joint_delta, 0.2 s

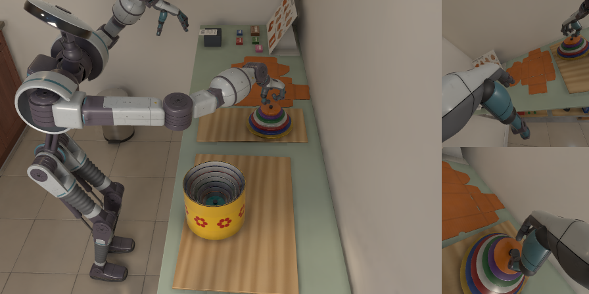R joints 104 -4 -86 49 65 -55 29, 917 259 142, 0 1 -100, 88 48 1, 13, tips 24 35 133, 26 82 135, 9 54 93. L joints 1 65 64 135 71 -109 37, 404 555 370, 0 0 -100, -92 -38 0, 119, tips 21 14 152, 30 -130 154, 6 -130 154. Torso joints 491. Base. Camera 796 -1473 1373, -6 75 -66, 100 6 -2

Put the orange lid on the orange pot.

R500501500500499501501500t500500500i500500500m500500500
